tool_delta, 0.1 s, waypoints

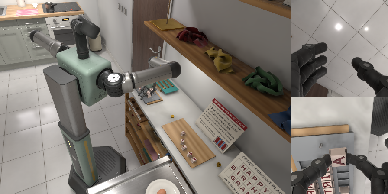R 91 996 1180, -6 100 -3, -89 -6 -45, 18, tips 0 -20 144, 23 78 145, 0 15 145, -23 80 145. L -727 1109 1555, -1 100 -1, -87 0 49, 40, tips 0 29 145, 23 -28 147, 0 -28 147, -23 -28 147. Base. Camera 1104, 4 66 75, 100 -6 0

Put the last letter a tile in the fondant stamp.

R470500500501500498485t500520492i500500500m500472486r500500500 L500500500501499501501t500500500i500501500m500501500r500501500 B500500500
